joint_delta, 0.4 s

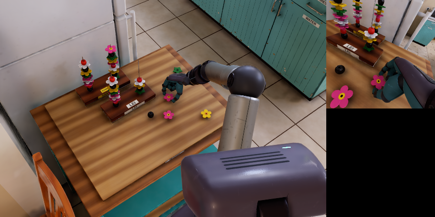R joints 47 54 16 80 45 43 -74, 594 -210 32, -3 38 -93, 98 17 4, 24, tips 15 19 124, 15 71 125, 6 44 73, -10 40 65, -21 39 59. Torso joints 665. Base. Camera -91 335 1141, 47 -35 -81, -58 -82 2

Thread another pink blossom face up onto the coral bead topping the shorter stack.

R492484498500497507518484t501506499i501494499m500500496r500500496l500500496
